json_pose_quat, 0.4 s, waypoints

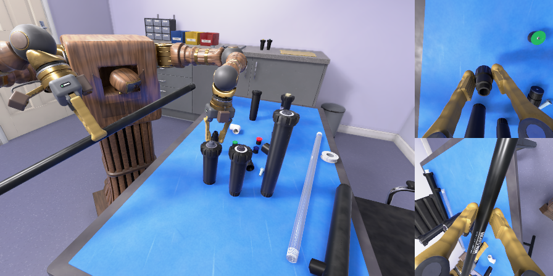R 540 -145 190, 49 30 -82, -85 -4 -53, 20. L 511 200 66, -9 -6 -99, 29 95 -8, 27. Camera 999 -163 418, -71 49 -50, 54 84 4
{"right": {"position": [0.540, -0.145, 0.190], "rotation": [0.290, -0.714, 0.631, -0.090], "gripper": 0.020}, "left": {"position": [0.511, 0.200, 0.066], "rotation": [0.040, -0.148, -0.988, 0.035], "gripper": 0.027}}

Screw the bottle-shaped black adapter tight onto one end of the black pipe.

{"right": {"position": [0.540, -0.145, 0.191], "rotation": [0.290, -0.714, 0.631, -0.091], "gripper": 0.000}, "left": {"position": [0.498, 0.196, 0.112], "rotation": [0.165, 0.207, -0.959, 0.101], "gripper": 0.000}}
